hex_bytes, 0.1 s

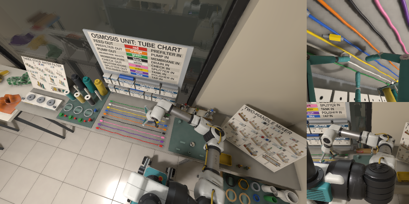R -55 962 422, -27 90 33, -96 -29 2, 51, tips 0 -32 173, 27 16 174, -27 16 174. Base. Camera 974, 0 86 51, 100 0 0

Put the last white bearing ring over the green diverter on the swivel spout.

7F47E37F584984682CBC48008008008097FD810800800800800800800
